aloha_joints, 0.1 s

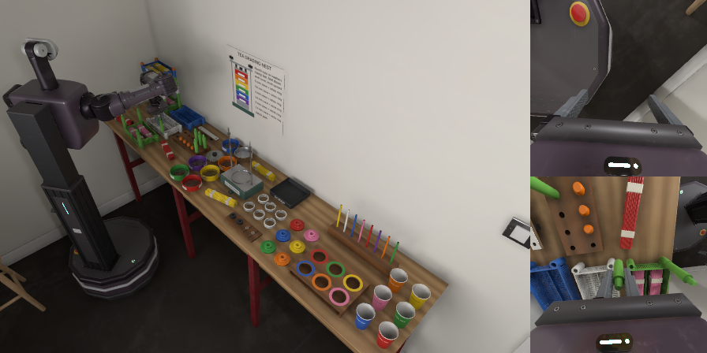R joints 104 51 -115 104 -74 4 89, 469 -256 925, 1 -1 -100, -79 61 -1, 19. L joints 8 21 -119 30 3 -8 117, 74 293 393, 0 0 -100, 0 100 0, 110. Torso joints 745. Base. Camera -1198 -1250 2101, 73 16 -66, 21 -98 0
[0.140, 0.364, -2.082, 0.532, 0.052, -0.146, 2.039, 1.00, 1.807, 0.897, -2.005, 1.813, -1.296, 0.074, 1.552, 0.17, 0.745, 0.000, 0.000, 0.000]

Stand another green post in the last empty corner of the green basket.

[0.141, 0.366, -2.082, 0.536, 0.052, -0.148, 2.039, 1.00, 1.799, 0.827, -2.000, 1.845, -1.277, 0.073, 1.666, 0.00, 0.745, 0.000, 0.000, 0.000]
